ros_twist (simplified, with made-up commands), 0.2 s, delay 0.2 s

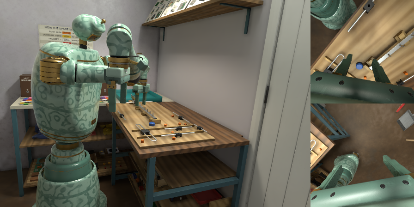R 412 -390 271, 0 0 -100, 0 -100 0, 110. L 378 197 137, 0 1 -100, 49 87 1, 54. Base. Camera 614 -1061 440, -11 97 -23, 99 13 6

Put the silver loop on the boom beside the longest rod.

right_twist: {linear: {x: 0.000, y: 0.000, z: 0.000}, angular: {x: 0.00, y: 0.00, z: 0.00}}
right_gripper: {position: 0.110}
left_twist: {linear: {x: 0.073, y: -0.226, z: -0.041}, angular: {x: -0.03, y: -0.01, z: -0.65}}
left_gripper: {position: 0.054}
cmd_vel: {linear: {x: 0.000, y: 0.000}, angular: {z: 0.00}}
